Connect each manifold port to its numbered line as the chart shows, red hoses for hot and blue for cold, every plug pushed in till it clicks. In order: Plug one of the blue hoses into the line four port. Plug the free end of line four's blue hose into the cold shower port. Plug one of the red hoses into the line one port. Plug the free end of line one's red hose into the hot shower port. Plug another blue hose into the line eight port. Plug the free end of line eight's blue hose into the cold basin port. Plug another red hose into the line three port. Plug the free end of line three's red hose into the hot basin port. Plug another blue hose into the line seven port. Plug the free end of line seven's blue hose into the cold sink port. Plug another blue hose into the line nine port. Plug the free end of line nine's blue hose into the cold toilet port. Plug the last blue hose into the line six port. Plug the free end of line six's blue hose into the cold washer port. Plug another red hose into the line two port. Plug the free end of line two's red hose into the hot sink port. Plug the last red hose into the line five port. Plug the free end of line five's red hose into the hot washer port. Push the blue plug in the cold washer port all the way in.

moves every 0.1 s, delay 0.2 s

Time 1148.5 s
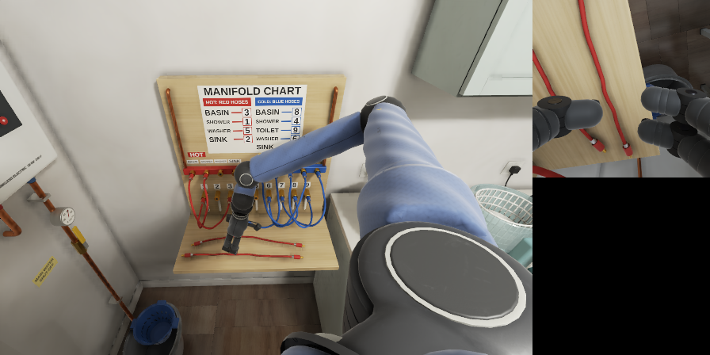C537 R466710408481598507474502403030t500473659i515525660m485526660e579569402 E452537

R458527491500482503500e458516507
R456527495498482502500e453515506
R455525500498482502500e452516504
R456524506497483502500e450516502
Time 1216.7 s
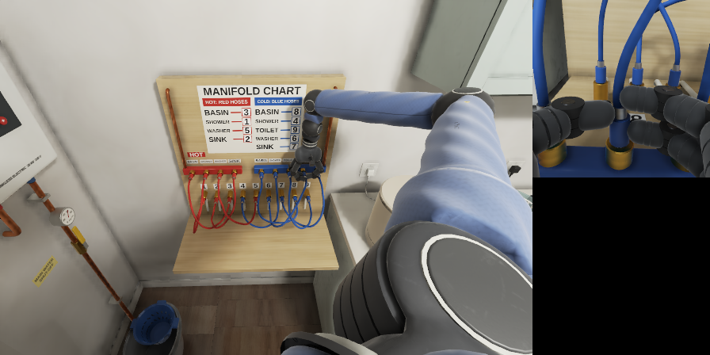C537 R544670468500600507400500499007t500483658i515508660m485516659e615558383 E452537

R499499509
R499499511t500515491
R500499499
hold
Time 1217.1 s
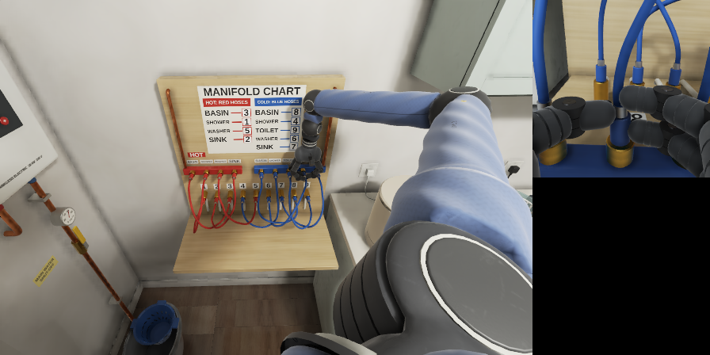C537 R544670470500600507400500499006t500484659i515508660m485517660e614558386 E452537

R500500500
hold
hold
hold
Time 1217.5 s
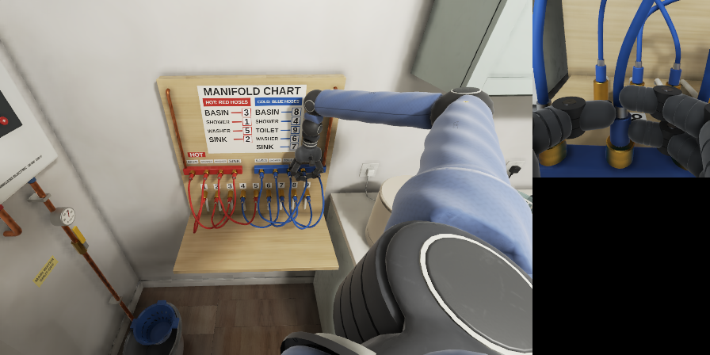C537 R544670469500600507400500499006t500484659i515508661m485516660e615558384 E452537

R499498499t500513493i500489494m500489495
R499498498t500504497i500500497m500497497
R499499497t500494499i500513499m500506499
Rt500490500m500509500
R500498497t500489501i500516500m500510501
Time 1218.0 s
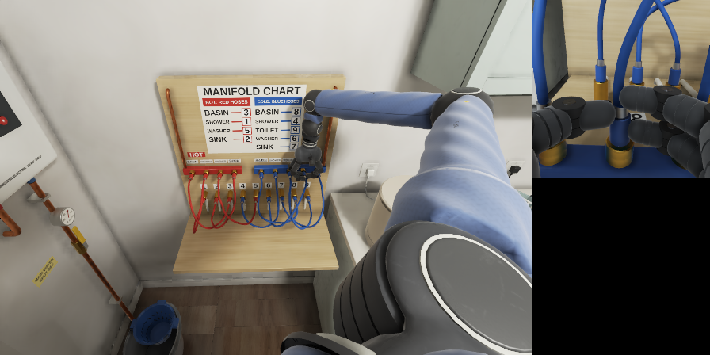C537 R544670469500600508400500499007t500483659i515509661m485516660e615558384 E452537

R500497495t500494500i500509500m500505501
R500492491t500498500
R501487487
R501482483t500501500i500500501
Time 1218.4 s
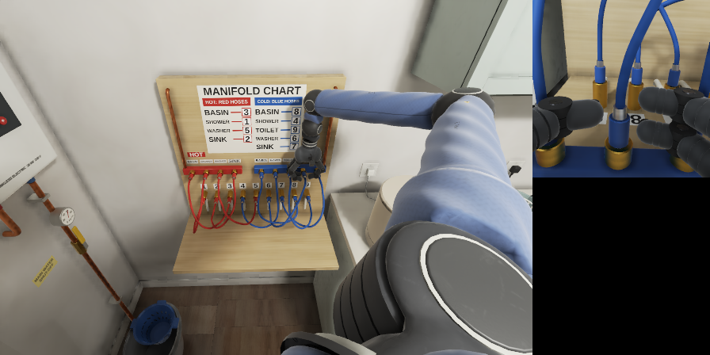C537 R543670468500600507400500499029t500473659i515525660m485525660e615558383 E452537

R500479480500500501500
R499477470500500503500i500499500
R499476461500500505500
R500478455501500506500
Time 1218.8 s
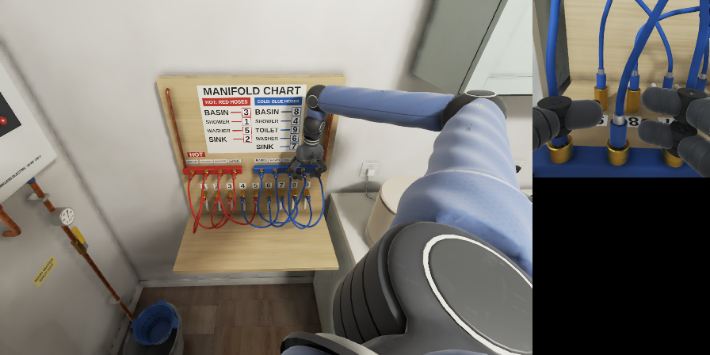C537 R544663461499600508400499499030t500473658i515526660m485525660e621559379 E452537

R499481453501500507500
R499486451500500508500e530515468
R498490451500499508500e529518466
R498493451500499507500e527516466
